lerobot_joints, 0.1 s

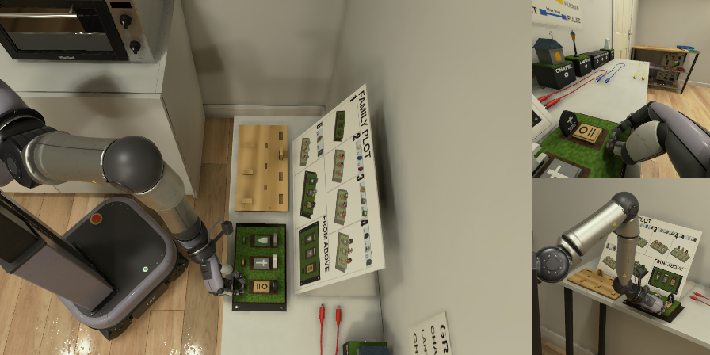R joints 151 50 -51 124 36 56 57, 191 -570 34, 43 -55 -72, -81 -58 -3, 3, tips 13 28 104, 14 49 106, 6 38 53, -8 36 47. Torso joints 761. Base. Camera 65 -764 1065, 32 30 -90, 68 -74 0
{"j1.pos": 151.5, "j2.pos": 50.2, "j3.pos": -50.8, "j4.pos": 124.2, "j5.pos": 36.3, "j6.pos": 55.7, "j7.pos": 56.7, "grip.pos": 3, "thumb_x.pos": 13.4, "thumb_y.pos": 28.2, "thumb_z.pos": 103.8, "index_x.pos": 14.1, "index_y.pos": 48.8, "index_z.pos": 105.7, "middle_x.pos": 5.8, "middle_y.pos": 38.2, "middle_z.pos": 52.8, "ring_x.pos": -8.3, "ring_y.pos": 35.7, "ring_z.pos": 47.1, "t1.pos": 761.0, "forward.pos": 0.0, "left.pos": 0.0, "turn_left.pos": 0.0}

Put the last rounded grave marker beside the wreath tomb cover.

{"j1.pos": 151.1, "j2.pos": 50.9, "j3.pos": -50.5, "j4.pos": 124.2, "j5.pos": 35.6, "j6.pos": 57.1, "j7.pos": 57.5, "grip.pos": 0, "thumb_x.pos": 13.4, "thumb_y.pos": 29.2, "thumb_z.pos": 103.3, "index_x.pos": 14.1, "index_y.pos": 47.8, "index_z.pos": 105.2, "middle_x.pos": 5.8, "middle_y.pos": 38.2, "middle_z.pos": 52.7, "ring_x.pos": -8.3, "ring_y.pos": 35.8, "ring_z.pos": 47.0, "t1.pos": 761.0, "forward.pos": 0.0, "left.pos": 0.1, "turn_left.pos": 0.0}
